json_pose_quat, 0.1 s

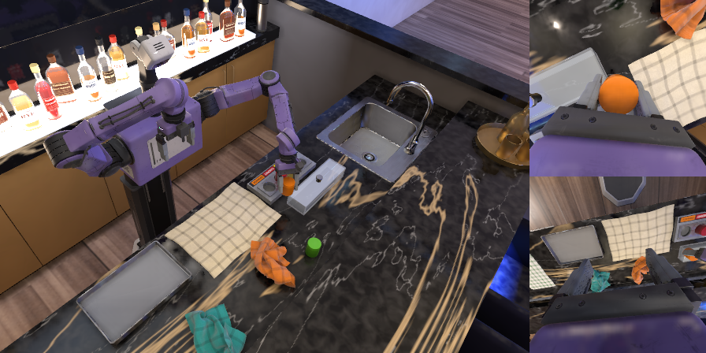R 340 -116 435, 0 0 -100, 0 100 0, 94. L 549 247 120, 32 -20 -93, -55 -84 -1, 54. Base. Camera 1069 -627 1261, -40 55 -73, 75 66 8
{"right": {"position": [0.340, -0.116, 0.435], "rotation": [0.001, 0.000, -1.000, -0.001], "gripper": 0.094}, "left": {"position": [0.549, 0.247, 0.120], "rotation": [0.053, 0.940, -0.282, 0.185], "gripper": 0.054}, "base": [0.000, 0.000, 0.000]}

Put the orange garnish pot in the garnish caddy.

{"right": {"position": [0.339, -0.116, 0.435], "rotation": [0.000, 0.000, -1.000, 0.000]}, "left": {"position": [0.499, 0.252, 0.117], "rotation": [0.067, 0.920, -0.344, 0.176], "gripper": 0.048}}
